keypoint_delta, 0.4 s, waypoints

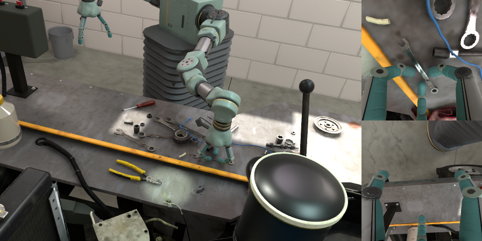R -348 590 1375, 0 100 0, 65 0 -76, 142, tips 0 -82 147, 71 41 147, -71 41 147. L 188 789 839, 0 100 0, 19 0 98, 28, tips 0 22 133, 19 -11 133, -20 -11 133. Camera 796, 5 60 80, 100 -9 0

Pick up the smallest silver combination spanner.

R500500500 L499508500502499505500499496t500500500i499500500m500500500
